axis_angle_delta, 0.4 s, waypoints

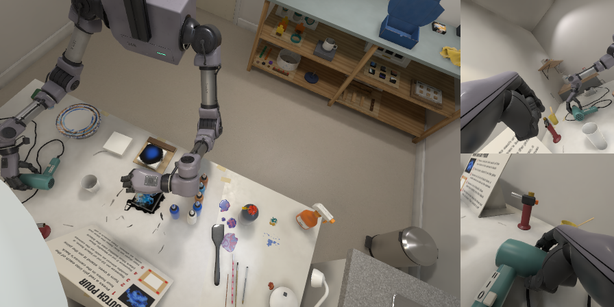R 618 -350 799, 7 41 -91, 98 15 14, 54, tips 15 12 124, 24 82 125, 5 79 126, -13 75 122, -33 73 110. L 567 115 1054, 15 -72 -68, -19 65 -73, 0, tips 21 -44 80, 20 -46 124, 5 -44 74, -11 -40 66, -27 -38 60. Base. Camera 807 431 1914, -47 0 -88, -26 96 14

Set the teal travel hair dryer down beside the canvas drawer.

right position: 0.0 0.2 0.0; rotation: 0.42 0.89 0.14 0.2; gripper: 3.9; thumb: 0.4 3.6 -0.9; index: 0.1 -1.7 -0.2; middle: 0.0 -1.2 -0.2; ring: -0.2 -0.4 -0.1; little: 0.0 0.0 0.0
left position: 0.0 0.0 0.0; thumb: 0.0 0.0 0.0; index: 0.0 -0.2 0.1; middle: 0.0 0.0 0.0; ring: 0.0 0.0 0.0; little: 0.0 0.0 0.0
